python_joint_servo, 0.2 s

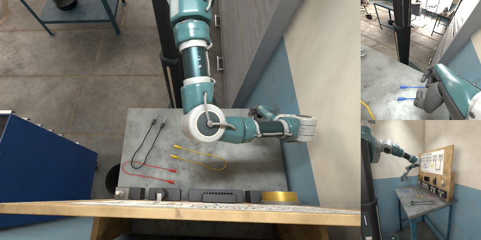R joints 43 60 -65 89 101 -92 -82, 360 -283 955, -32 -23 -92, -40 91 -9, 11, tips 17 28 106, 18 66 108, 6 43 74, -10 40 66, -22 39 60. Torso joints 869. Base. Camera 232 -627 1705, -18 32 -93, 93 36 -5
arm.servo_j([0.756, 1.041, -1.132, 1.551, 1.767, -1.602, -1.435])
arm.gripper.move(0.011)
arm.move_thumb(0.017, 0.028, 0.106)
arm.move_index(0.018, 0.066, 0.108)
arm.move_middle(0.006, 0.043, 0.074)
arm.move_ring(-0.010, 0.040, 0.066)
arm.move_little(-0.022, 0.039, 0.060)
torso.move(0.869)
base.move(0.000, 0.000, 0.000)

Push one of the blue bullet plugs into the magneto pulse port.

arm.servo_j([0.735, 0.953, -1.211, 1.423, 1.644, -1.640, -1.615])
arm.gripper.move(0.012)
arm.move_thumb(0.018, 0.028, 0.107)
arm.move_little(-0.021, 0.038, 0.060)
